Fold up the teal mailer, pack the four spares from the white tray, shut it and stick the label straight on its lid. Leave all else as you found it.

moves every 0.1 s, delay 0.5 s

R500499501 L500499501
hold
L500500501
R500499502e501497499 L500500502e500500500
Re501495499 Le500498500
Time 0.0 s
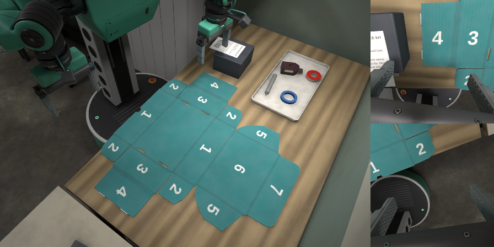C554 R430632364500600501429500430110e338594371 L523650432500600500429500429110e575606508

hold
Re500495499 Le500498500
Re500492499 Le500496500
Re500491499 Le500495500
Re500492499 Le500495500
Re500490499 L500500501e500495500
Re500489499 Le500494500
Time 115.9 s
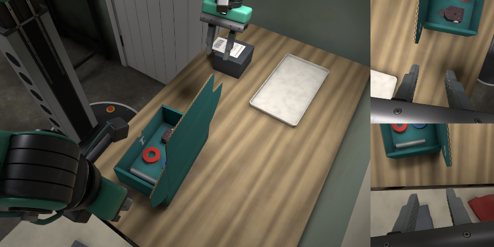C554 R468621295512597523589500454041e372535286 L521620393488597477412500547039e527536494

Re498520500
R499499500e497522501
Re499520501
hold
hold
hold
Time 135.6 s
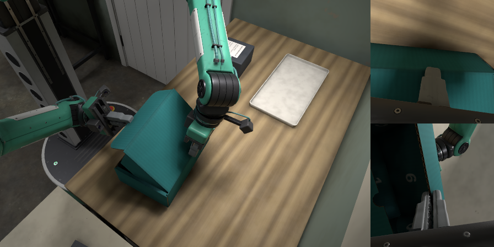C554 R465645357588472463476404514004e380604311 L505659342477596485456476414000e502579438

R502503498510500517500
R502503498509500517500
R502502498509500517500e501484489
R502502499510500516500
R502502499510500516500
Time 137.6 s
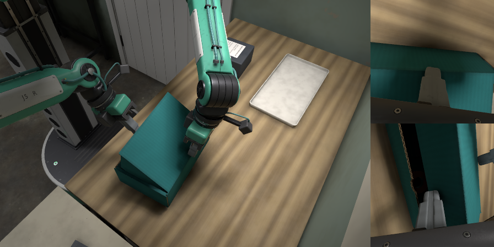C554 R468655354549586484575449458000e385576295 L504660342476596486456476414000e502579438

hold
L499504503500500500500
R501499502 L496490509499500502500
R501499503 L491476516498500503500e520491523
L482470522498499504500e523489529
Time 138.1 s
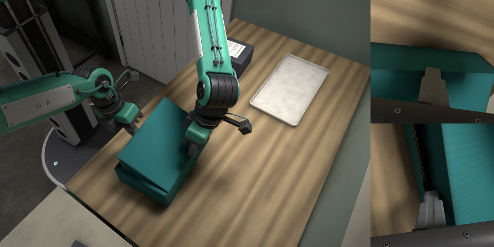C554 R466661355535594492582466454000e389573295 L504660343476596486456476414000e502579438

R500498503 L473472525498499504500e520492530
L468479524498500504500e514498527
L468487521498500505500e509502521
L476498514
L486509508499500503500
L492514505
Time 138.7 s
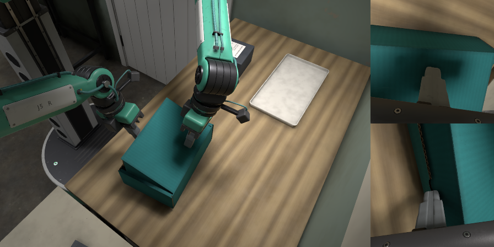C554 R467661355534594492582466454000e390574296 L500653348473595484457473414000e509576447

R498499502 L494514504
R492496506 L496508503
R484492507 L497504503
R475483500 L494504504
R469474490 L490508506
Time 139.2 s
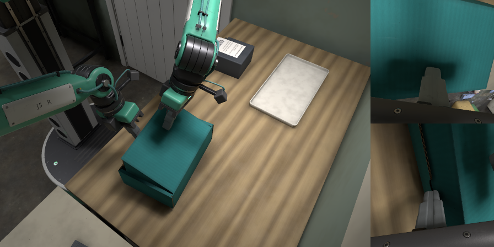C554 R467661355535593492582466454000e390574296 L487649356467592481459467415000e514577457

R469471482e464474484 L491512506
R472473476e462472486 L494515504
R479475469e460473489 L497517503
R484477464500500500500e459474492 L498516502
R488479461e462475495 L499510502
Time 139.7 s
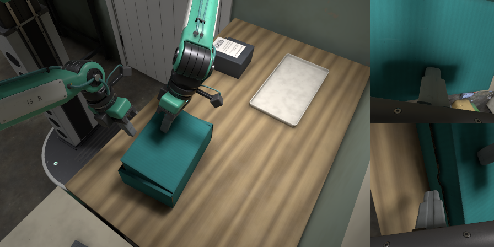C554 R460657356535593492582466454000e385572294 L485653357466592480460467415000e513580458

R490482463 L499503502
R495488477 L500484503
R499495493 L503466506
L511461514e515478514
L519466523
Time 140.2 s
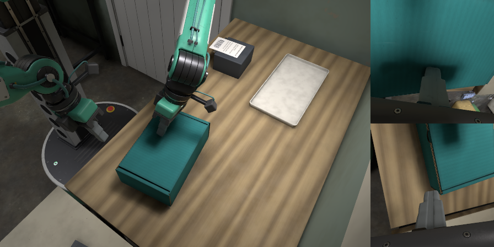C554 R447643341535593492582466454000e363558287 L482660359466592480460467415000e511584458

L524474529
L526480532
L527482533
L525484531e509487529
L516490520e505492517
